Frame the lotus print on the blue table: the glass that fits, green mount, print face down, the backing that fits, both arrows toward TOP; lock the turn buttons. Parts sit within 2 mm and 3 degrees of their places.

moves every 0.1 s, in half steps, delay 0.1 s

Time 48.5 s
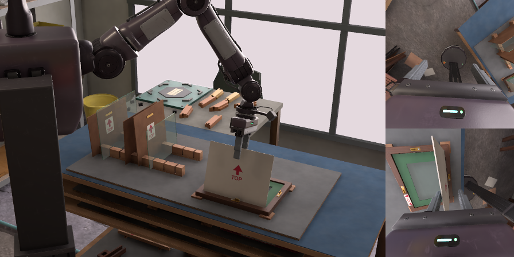C524 R538706655487597477454474415042e499578654 L330641703500600500596500527110e286566641

hold
hold
R497498499
R504502509
R512508521
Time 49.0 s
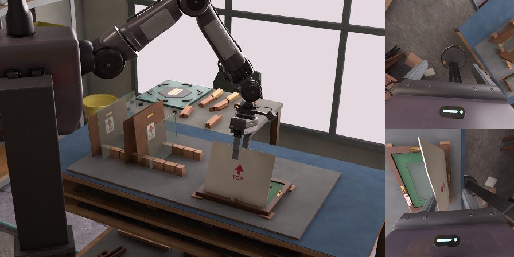C524 R538706655487597477454474415060e499578654 L330641703500600500596500527110e286566641

R520518535
R524528546
R528538549
R527544547
R523550543
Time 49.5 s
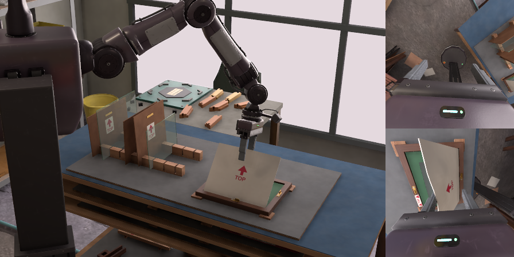C524 R545714667487596477454474415060e503587658 L330641703500600500596500527110e286566641

R521554539
R517556532
R515558527
R512556521
R508548514
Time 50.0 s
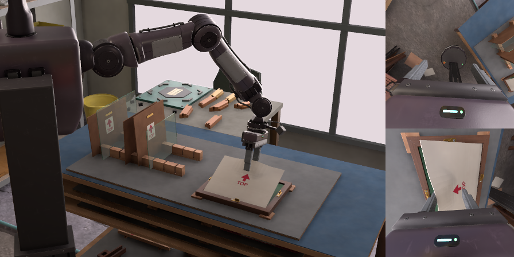C524 R550730677487596477454474415060e507606664 L330641703500600500596500527110e286566641

R505534507
R501522502
R501510502
R501502504
R502498506
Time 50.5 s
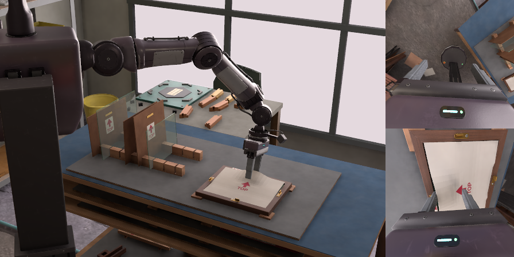C524 R552738680487597477454474415060e509620663 L330641703500600500596500527110e286566641

R501496504
R501496502
R498496501
hold
hold
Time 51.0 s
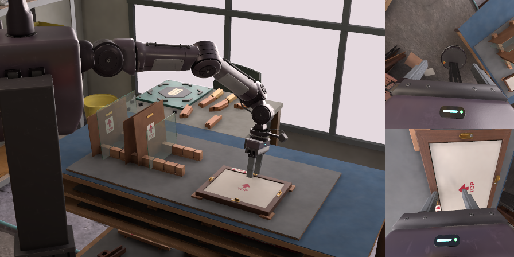C524 R553738682487597477454474415060e508627663 L330641703500600500596500527110e286566641

hold
hold
R497478499501498497500
R490460506502494499460e498412522
R460450518503484501460e487398528
R427448533503474503460
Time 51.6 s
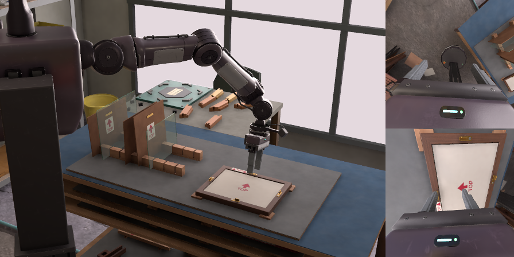C524 R552733683489597477457475414060e508618664 L331641703500600500596500527110e286566641

R420446544508468503500
R421452546508464503500
R424454547508462503469
R424454547508462503500
R424454547505464502500
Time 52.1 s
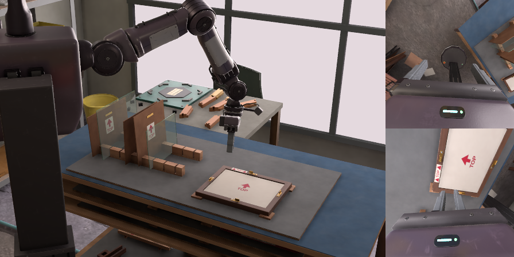C524 R531719696493598481487480403020e503595668 L330641703500600500596500527110e286566641

R424454547505464502500
R424454547508464503500
R424454547508464503500e471460513
R424454547507464502500
R424454547507462502500
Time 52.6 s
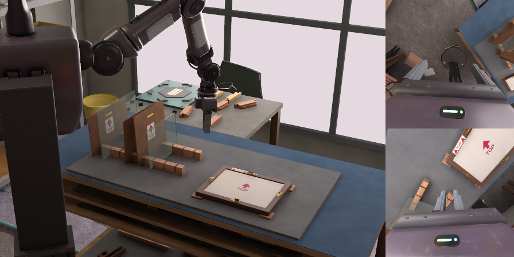C524 R510707710498599485522486403018e496582669 L330641703500600500596500527110e286565641

R423452549506462504500
R423452549506464504500
R420456548507464502500
R418458549507464502500
R414464550508464503500e482496520
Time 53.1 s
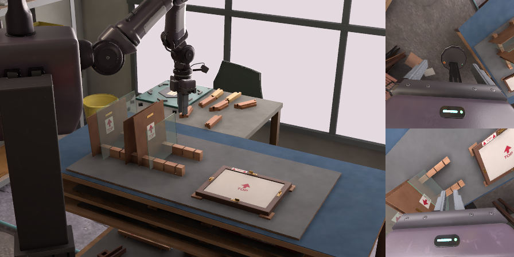C524 R489695724500600491555493417018e488573672 L330641703500600500596500527110e286565641

R413474551508464503500e488506524
R410484550508464503500e490516534
R410490550507464502500e482516541
R413494547507464502500e481520544
R422500541505468502500e484524543
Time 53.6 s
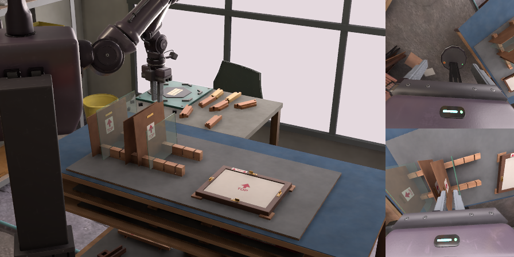C524 R465690738500600498580498440018e483574679 L330641703500600500596500527110e286565641

R444508528505480502500e492528535
R470516512503490501500e495522526
R488510502
R497502499501498502500
hold
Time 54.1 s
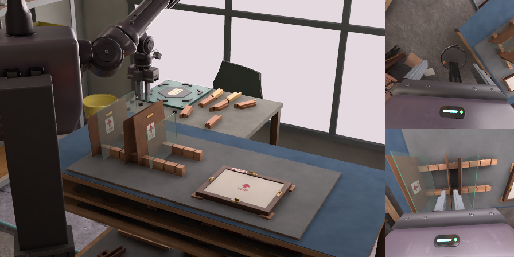C524 R454692744499600500588501452018e481579686 L330641703500600500596500527110e286565641

hold
hold
R497512497
R495528498499500498500
R497542497
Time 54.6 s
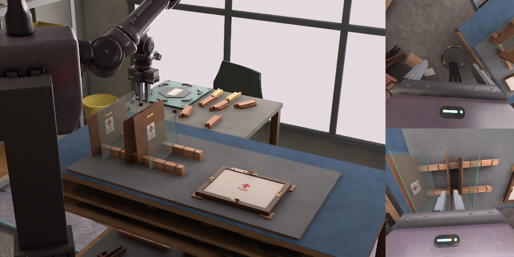C524 R454695744499600500588501452018e481579687 L330641703500600500596500527110e286565641

R497548499
R499542498502502499500
R500530496
R499514496
hold
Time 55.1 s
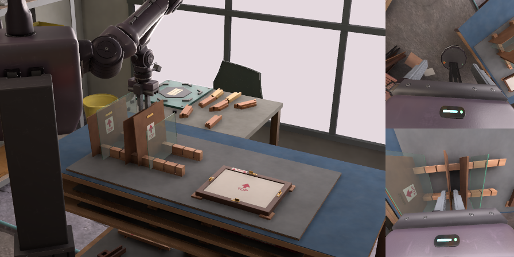C524 R454706744500600500588500452018e479585692 L330641703500600500596500527110e286565641

R499496496
R499496496500500500482
hold
hold
hold
hold
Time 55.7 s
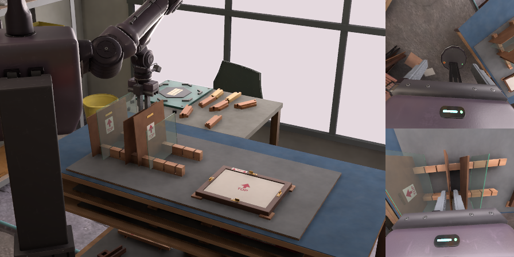C524 R454706744500600500588500452018e479585693 L330641703500600500596500527110e286565641

hold
hold
hold
R499478496
R499456496
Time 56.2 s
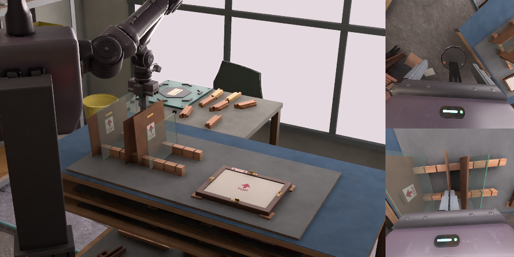C524 R454705744500600500588500452002e479585693 L330641703500600500596500527110e286565641

R500430496501500502500
R504410494501500504500
R506396493502500506500
R507392491502500506500
R507390491505500507500
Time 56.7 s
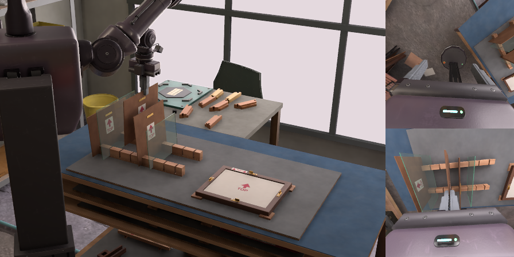C524 R455683744496600501588504452002e483577682 L330641703500600500596500527110e286565641

R510390492505500507500
R513390489502502506500
R517396483502504506500
R538422464500516506500
R557450443498526505500
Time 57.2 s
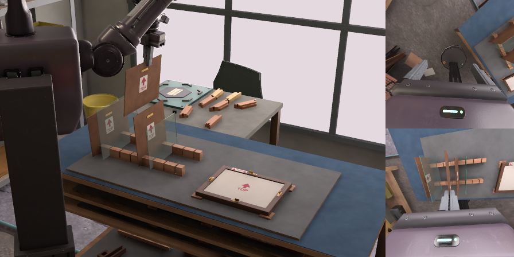C524 R460655741490599505586511450002e487568666 L330641703500600500596500527110e286565641

R571478429495532504500e528506433
R578494425493536503500e524508435
R578504425492538501500e519512439
R575510424491538499500e514510441
R576518425491536499500e508508448
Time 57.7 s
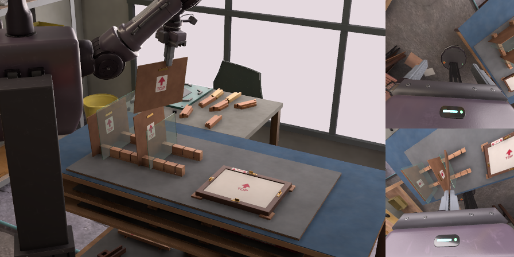C524 R480651722488599503564511424002e495571646 L331641703500600500596500527110e286565641

R576528425490534497500
R575538428488534496500
R574544431487534494500
R572550431487532494500
R570550432487532494500
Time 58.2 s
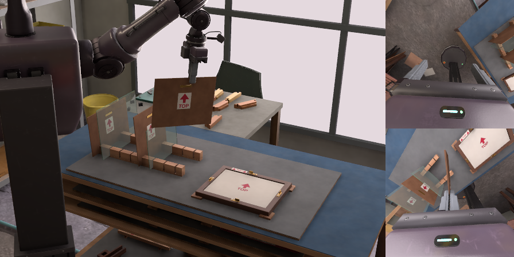C524 R501662703491600497536500407002e496573633 L330641703500600500596500527110e286566641

R570548432487532494500
R570548432487532494500
R570550432487532494500
R570550432487532494500
R570548432487532494500
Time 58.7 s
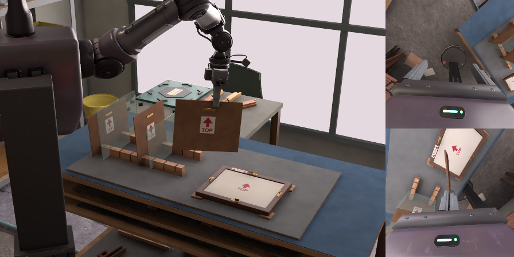C524 R521676685493599487506487401002e498575631 L330641703500600500596500527110e286566641

R570548432487532494500
R570548432489532494500
R566548433490530495500
R556546444490526495500
R543544456492520497500
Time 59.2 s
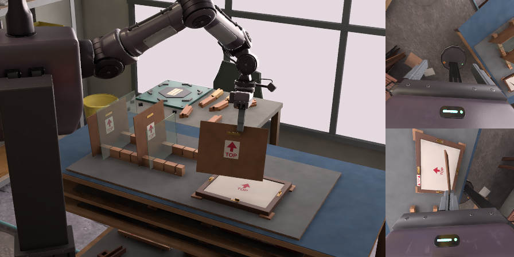C524 R541690668491597478476477406002e502581635 L330641703500600500596500527110e286566641

R524538474495510498500
R508528488497504499500
R500514496
R497504497
hold
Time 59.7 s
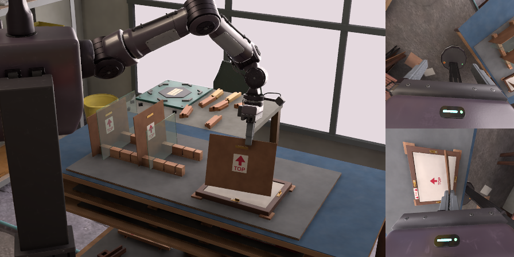C524 R546699663491597476469474409002e505587638 L330641703500600500596500527110e286566641

hold
hold
R497508499
R497518499
R499520498
